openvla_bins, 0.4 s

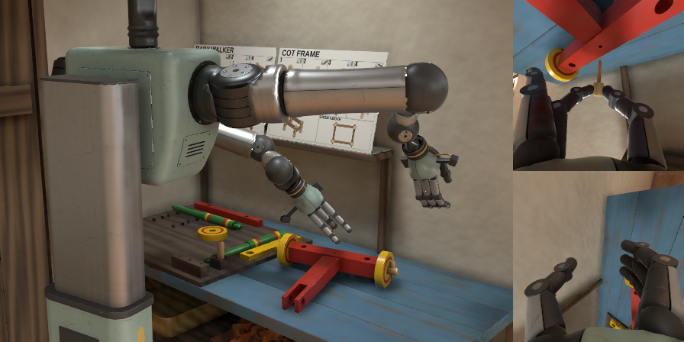R 477 50 1662, 55 66 51, -44 75 -50, 65, tips 0 -42 145, 23 41 147, 0 41 147, -23 41 147. L 213 148 1848, 65 65 40, -25 -31 92, 9, tips 0 14 144, 23 -86 142, 0 -13 146, -23 -84 143. Base. Camera 731, 0 -97 -23

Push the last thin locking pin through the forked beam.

128 128 128 128 128 128 134 128 128 128 128 128 128 128 128 128 128 128 128 133 140 133 129 127 127 0 128 128 128 128 128 128 128 128 128 128 128 128 128 128 128
